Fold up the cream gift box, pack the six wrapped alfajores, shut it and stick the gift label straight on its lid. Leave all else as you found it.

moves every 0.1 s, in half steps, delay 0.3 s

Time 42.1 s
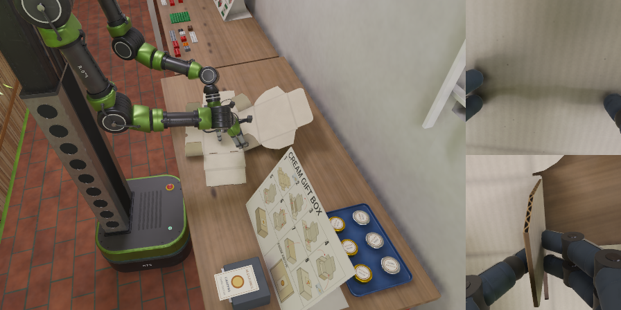C548 R498750494539592503509500400000t500491644i512505646m488505646e396676460 L473758525506600502510501401102t500561645i512443647m488440646e389675564

R462534498500500497500 Lm500511503
R462538498500500497500
R467542499500498497500 Lt500497501m500511502
R476540500
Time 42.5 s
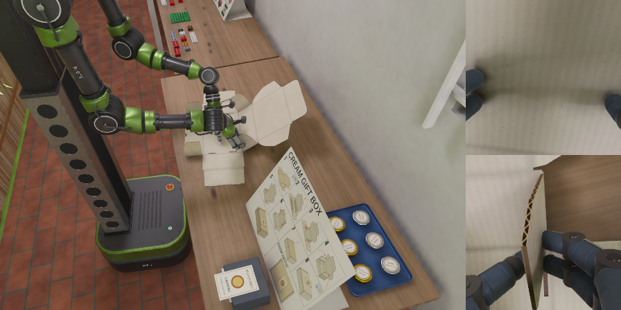C548 R495751493545589504509500400000t500491644i512506646m488505646e390677459 L473758525506600502510502401102t500561645i512443647m488440647e389675564

R484534500500498503500 Lt500496501m500512502
hold
Lt500495501
hold
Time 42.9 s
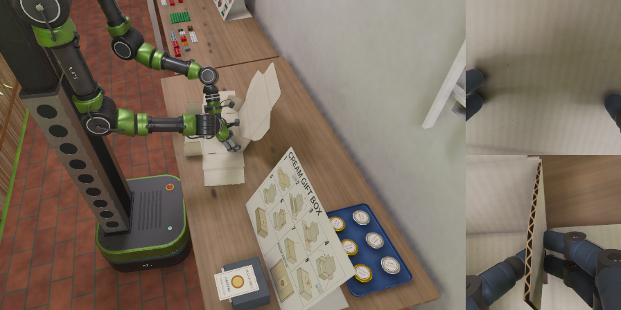C548 R491754493549587505509500400000t500491643i512506646m488505646e386677458 L473758525507600502510502401102t500561645i512443647m488441647e389675564

Lm500513502
Lt500494501
L495502510497502497500t500491500i500508500m500511500
L485468516498508494500t500487500i500512500m500513500
